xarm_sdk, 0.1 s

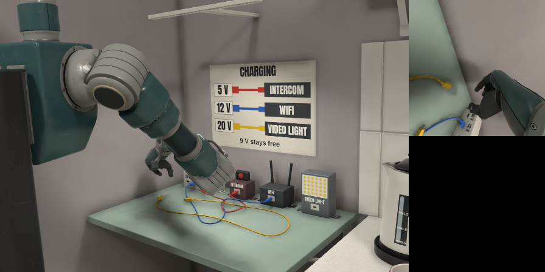R 648 53 89, 62 -9 -78, 14 99 0, 18, tips 15 24 124, 15 70 126, 6 43 75, -10 40 66, -21 39 60. Base. Camera -595 -589 455, 92 36 -17, 35 -93 -5
arm.set_servo_cartesian([648.0, 52.8, 89.1, -180.0, 38.7, 172.2])
arm.set_gripper_position(159)
arm.move_thumb(14.6, 23.6, 124.0)
arm.move_index(15.0, 69.7, 125.7)
arm.move_middle(6.1, 43.4, 74.6)
arm.move_ring(-9.8, 40.3, 65.8)
arm.move_little(-21.3, 39.3, 59.7)
base.move(0.0, 0.0, 0.0)

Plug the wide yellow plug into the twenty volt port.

arm.set_servo_cartesian([640.3, 51.7, 82.6, -183.8, 38.7, 173.8])
arm.set_gripper_position(64)
arm.move_thumb(14.6, 33.6, 124.0)
arm.move_index(14.8, 64.4, 125.7)
arm.move_middle(6.0, 43.3, 74.6)
arm.move_ring(-9.8, 40.3, 65.9)
arm.move_little(-21.0, 39.1, 59.6)
